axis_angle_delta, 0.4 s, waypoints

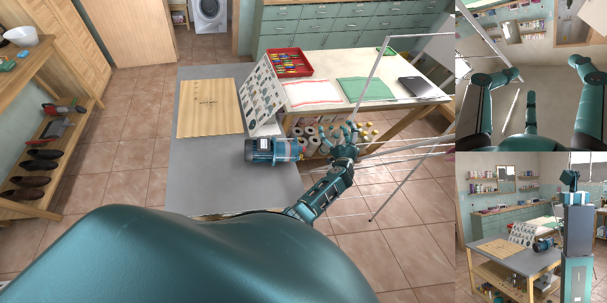R 746 -86 263, 88 43 20, -46 63 63, 79, tips 0 -33 153, 66 38 153, -29 17 153. Base. Head 34 57. Camera 88 39 815, 45 31 -84, 56 -83 0

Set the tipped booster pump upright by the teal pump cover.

position: 0.0 0.0 -10.2; gripper: 7.9; thumb: 0.0 -0.1 0.1; index: 0.0 0.0 0.0; middle: 0.0 0.0 0.0
base: 0.0 0.0 0.0
